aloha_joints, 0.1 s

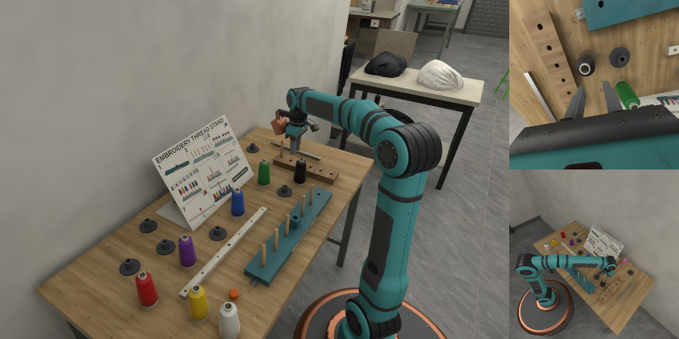R joints 43 1 102 0 77 -37, 508 -409 164, 0 1 -100, 10 99 1, 32. Base. Camera 127 733 883, 37 -74 -57, -89 -45 1
[0.743, 0.025, 1.781, 0.007, 1.336, -0.643, 0.29, 0.000, 0.000, 0.000]

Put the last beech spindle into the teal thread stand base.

[0.752, 0.132, 1.647, 0.005, 1.359, -0.652, 0.29, 0.000, 0.000, 0.000]
